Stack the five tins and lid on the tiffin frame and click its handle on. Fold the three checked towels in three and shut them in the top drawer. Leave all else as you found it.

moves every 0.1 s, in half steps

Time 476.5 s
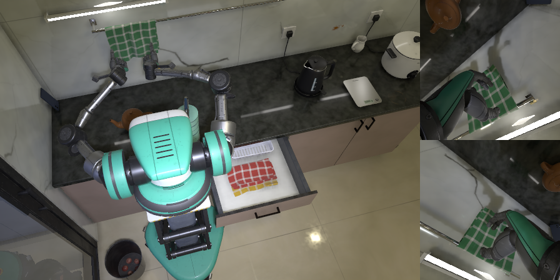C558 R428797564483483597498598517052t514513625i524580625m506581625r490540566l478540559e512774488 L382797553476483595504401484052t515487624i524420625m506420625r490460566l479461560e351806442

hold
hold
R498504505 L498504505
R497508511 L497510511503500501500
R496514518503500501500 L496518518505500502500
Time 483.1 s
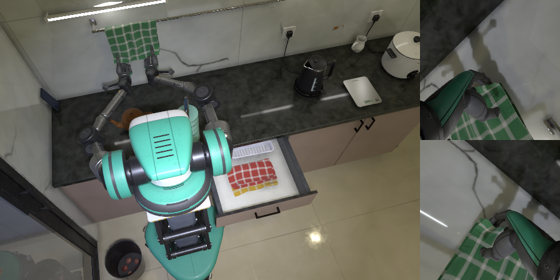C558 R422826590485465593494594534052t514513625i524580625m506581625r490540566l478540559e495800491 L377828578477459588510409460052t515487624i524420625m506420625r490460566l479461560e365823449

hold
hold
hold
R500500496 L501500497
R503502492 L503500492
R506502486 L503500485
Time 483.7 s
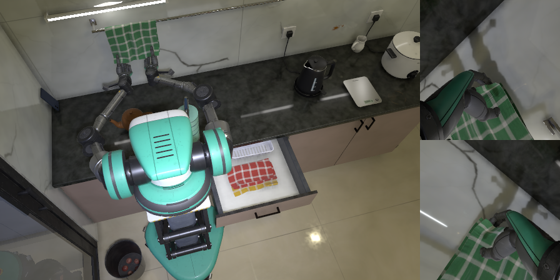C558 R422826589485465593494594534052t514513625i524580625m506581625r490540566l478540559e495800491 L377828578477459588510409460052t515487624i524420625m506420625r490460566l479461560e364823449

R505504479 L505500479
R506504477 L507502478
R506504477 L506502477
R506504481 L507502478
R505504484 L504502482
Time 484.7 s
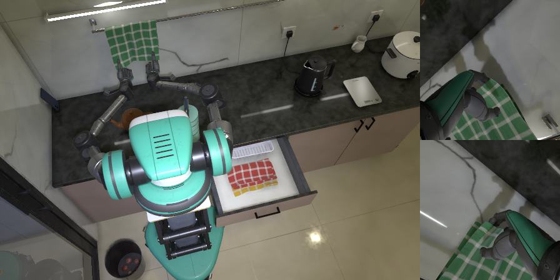C558 R424828582484466593495594534052t514513625i524580625m506581625r490540566l478540559e502800492 L379829570477459588510409460052t515487624i524420625m506420625r490460566l479461560e360825444

hold
hold
hold
hold
hold
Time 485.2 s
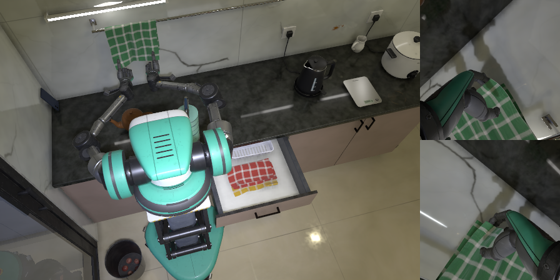C558 R424828582484466593495594534052t514513625i524580625m506581625r490540566l478540559e502800492 L379829570477459588510409460052t515487624i524420625m506420625r490460566l479461560e360825444

hold
hold
hold
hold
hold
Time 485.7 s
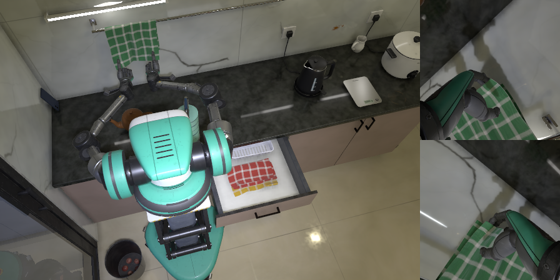C558 R424828582484466593495594534052t514513625i524580625m506581625r490540566l478540559e501800492 L380829570477459588510409460052t515487624i524420625m506420625r490460566l479461560e360825444

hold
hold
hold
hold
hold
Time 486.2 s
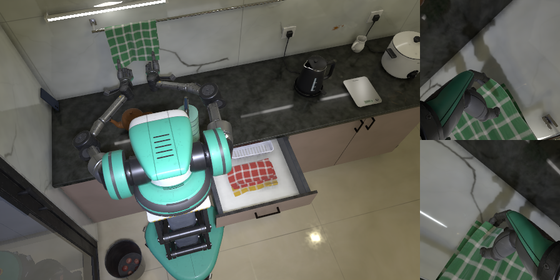C558 R424828582484466593495594534052t514513625i524580625m506581625r490540566l478540559e501800492 L380829570477459588510409460052t515487624i524420625m506420625r490460566l479461560e360825444

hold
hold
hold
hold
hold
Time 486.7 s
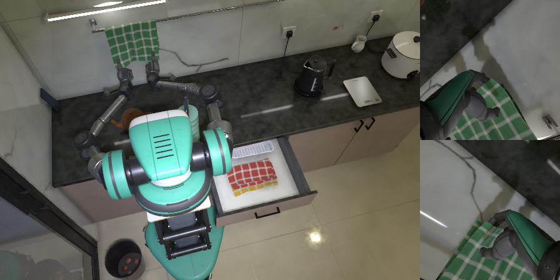C558 R424828582484466593495594534052t514513625i524580625m506581625r490540566l478540559e502800492 L379829570477459588510409460052t515487624i524420625m506420625r490460566l479461560e360825444

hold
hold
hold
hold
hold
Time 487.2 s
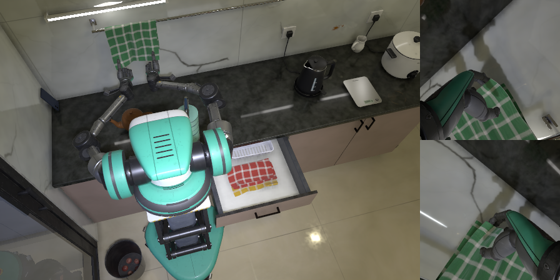C558 R424828582484466593495594534052t514513625i524580625m506581625r490540566l478540559e502800492 L379829570477459588510409460052t515487624i524420625m506420625r490460566l479461560e360825444

Rt501504500i500497500m500497500 Lt500496500i500503500m500503500
R500500500t501506500i500495500m500495500 L498500501498498501500t500494500i500505500m500505500
R501502502i500495500m500495500 L498502501t500494500m500505500
R501504502t500505500i500495500m500495500 L501502502t500496500i500505500m500505500
Rt500504500i500495500m500495500 L501504502t500496500i500505500m500505500
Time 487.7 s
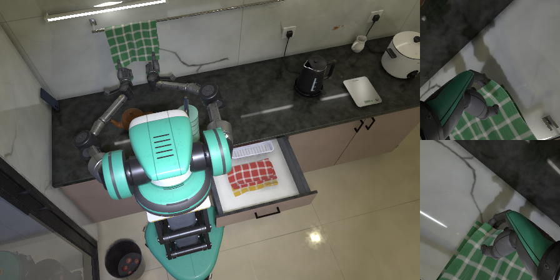C558 R424828582484466593495594534039t515520625i524573625m506574625r490540566l478540559e501800492 L379830571477460589510408461039t515480624i524426625m506426625r490460566l479461560e361825445

R498502501t500504500i500495500m500495500 L499502503i500504500m500505500
R498502501t500505500i500495500m500495500 L499502503t500496500i500504500m500505500
R498504501t500505500i500495500m500495500 L499502503t500496500i500504500m500505500
Rt500505500i500495500m500495500 Lt500496500i500504500m500505500
R501502502t500506500i500495500m500495500 L500502500t500496500i500504500m500505500
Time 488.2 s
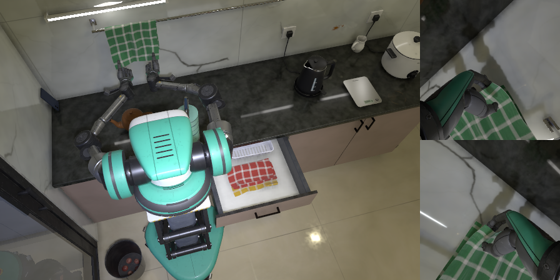C558 R424829583484466593495594534024t516527625i524565625m506566625r490540566l478540559e501800492 L379830571477460589511408461026t515475624i524433625m506434625r490460566l479461560e361825445

R501502502t499506500i500495500m500495500 L500502500t500496500i500504500m500505500
R501502502501500502500t499505500i500495500m500495500 L499504503t500496500i500504500m500505500
R498502501t500506500i500494500m500495500 Lt500496500i500504500m500505500
R499502503t500506500i500494500m500495500 L499502503t500496500i500504500m500505500
Rt500506500i500494500m500495500 L498502501t500496500i500504500m500505500
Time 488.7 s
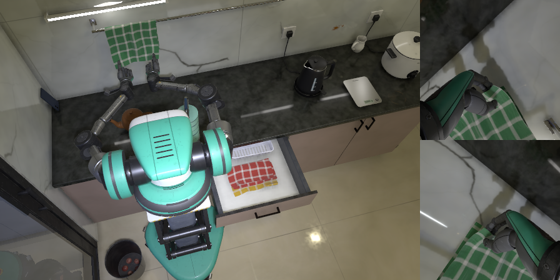C558 R424830584485465593494594534007t515536625i524557626m506558625r490540566l478540559e500801492 L379831572477460589511408461013t515469624i524439625m506442626r490460566l479461560e362826445

R500502500t500506500i500494500m500495500 L498502501501500502500t500495500i500504500m500505500
Rt500506500i500494500m500495500 Lt500495500i500505500m500505500
Rt500507499i500494499m500495500 Lt500495500i500505500m500506500
Rt500508499i499494498m500494499 Lt500495500i500505500m500506500
Rt500504499m500493499 Lt499495500i500505500m500506500
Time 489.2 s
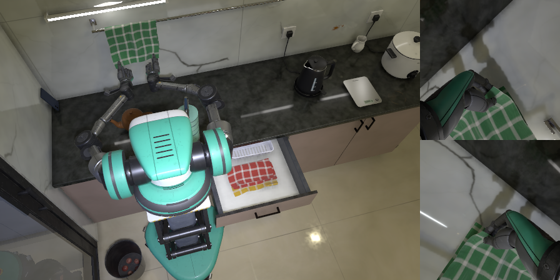C558 R424830584485465593494594534000t515538626i525551626m507554627r490540566l478540559e500801492 L379832572477459588511409461000t515463625i524446626m506450626r490460566l479461560e362826445

Rt500509497m500495498 Lt500494500i500505500m500504499
Rt502521492i497491496m499490494r500501498l501500499 Lt500492499i499506499
Rt503531486i495486494m498486491r500500497l501500497 Lt499495498i499504499
Rt503534484i495485493m498484490r500500497 Lt500484494i498506497m499509495r500500499l500499498
Rr500500497l501500498 Lt502474489i496511495m498514492r500500497l500500497
